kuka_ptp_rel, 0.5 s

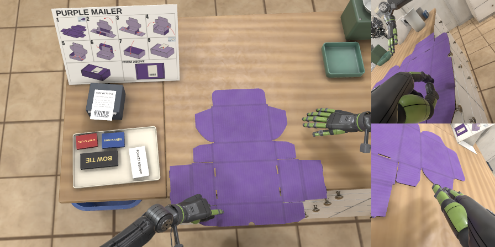R joints 61 44 -49 70 88 -77 -46, 566 -281 944, -5 -5 -100, 47 88 -7, 30, tips 56 104 75, 27 144 97, 4 153 102, -18 144 98, -40 123 85. L joints 55 83 -80 132 96 -33 -37, 310 186 922, 6 -16 -98, -31 93 -17, 0, tips 33 -78 94, 29 -110 121, 6 -40 64, -10 -38 59, -22 -38 55. Torso joints 452. Base. Camera 100 256 2286, 37 -2 -93, -4 -100 0

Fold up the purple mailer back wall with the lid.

R: PTP_REL {A1 2.95, A2 -8.23, A3 -1.62, A4 -11.93, A5 -1.33, A6 -0.17, A7 -7.97}
R: GRIP(29.3)
L: PTP_REL {A1 0.59, A2 -5.86, A3 -7.17, A4 -3.58, A5 0.24, A6 1.34, A7 -8.31}
